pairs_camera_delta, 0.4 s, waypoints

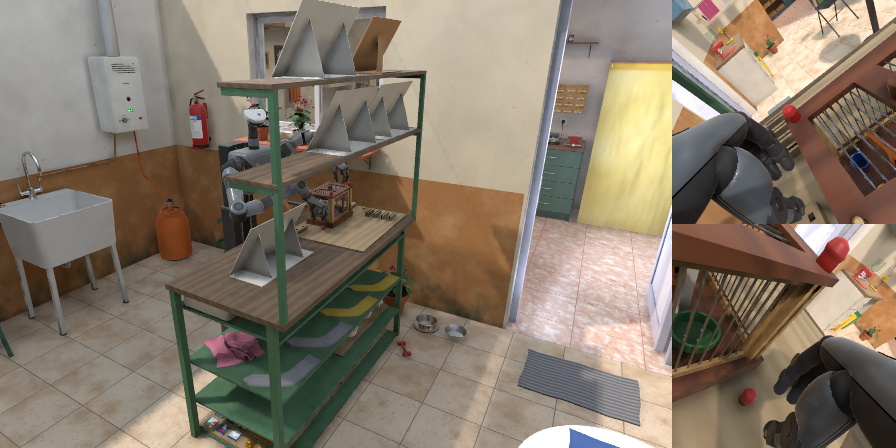R -98 -34 2473, 0 93 36, 100 0 1, 28, tips 17 25 123, 26 70 125, 6 70 124, -13 40 67. L 27 -272 2742, 0 93 36, -88 -17 44, 29, tips 17 -24 124, 26 -69 125, 6 -69 125, -13 -40 67. Base. Camera 1857, 0 -93 -36

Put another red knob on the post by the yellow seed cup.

R: position x=+0 y=+0 z=+0 thumb thumb_x=+0 thumb_y=+0 thumb_z=+0 index index_x=+0 index_y=+0 index_z=+0 middle middle_x=+0 middle_y=+0 middle_z=-1 ring ring_x=+0 ring_y=+0 ring_z=+0 | L: position x=-18 y=+74 z=+56 rotation rx=+0.7 ry=+0.1 rz=+0.0 grip=+1 thumb thumb_x=+0 thumb_y=+0 thumb_z=+0 index index_x=+0 index_y=+0 index_z=+0 middle middle_x=+0 middle_y=-1 middle_z=+0 ring ring_x=+0 ring_y=+0 ring_z=+0 | base forward=+0 left=+0 turn_left=+0.0
